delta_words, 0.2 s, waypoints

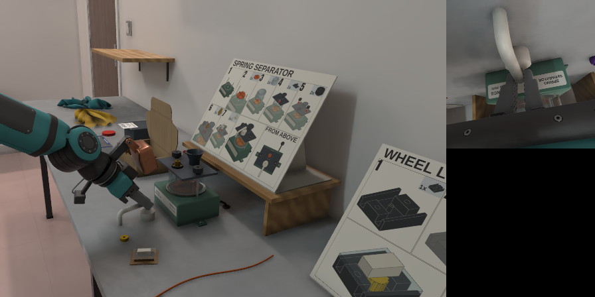R -168 418 790, 59 72 37, -53 0 85, 11. Camera 463, 2 32 95, 100 -5 0

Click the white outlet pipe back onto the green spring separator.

R up 1 close 11
